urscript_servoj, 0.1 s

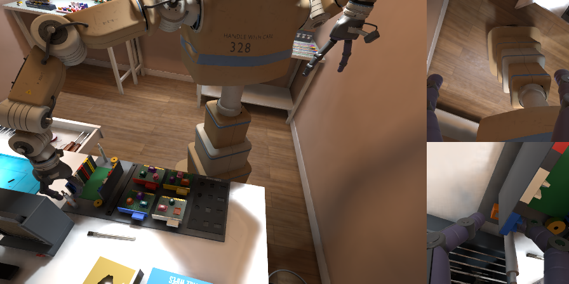R joints 37 80 -79 57 -40 16 -8, 235 -696 50, 15 -2 -99, 16 99 0, 28, tips 0 -23 146, 0 22 147. L joints 143 20 -103 119 -69 46 -78, 281 144 438, 0 0 -100, 0 -100 0, 126, tips 0 75 146, 0 -74 147. Torso joints 567. Base. Camera 682 -431 689, -61 33 -72, 38 92 11
servoj([0.6421, 1.3981, -1.3822, 0.9870, -0.6992, 0.2769, -0.1321]) # right
rq_move(198) # right
set_thumb([0.000, -0.023, 0.146]) # right
set_index([0.000, 0.022, 0.147]) # right
servoj([2.5039, 0.3438, -1.8011, 2.0738, -1.1990, 0.8016, -1.3594]) # left
rq_move(0) # left
set_thumb([0.000, 0.075, 0.146]) # left
set_index([0.000, -0.074, 0.147]) # left
set_torso([0.567])
set_base([0.000, 0.000, 0.0000])

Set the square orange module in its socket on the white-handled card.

servoj([0.6079, 1.3849, -1.3587, 0.9887, -0.6769, 0.2533, -0.0010]) # right
rq_move(222) # right
set_thumb([0.000, -0.016, 0.144]) # right
set_index([0.000, 0.012, 0.144]) # right
set_base([0.000, 0.000, 0.0001])
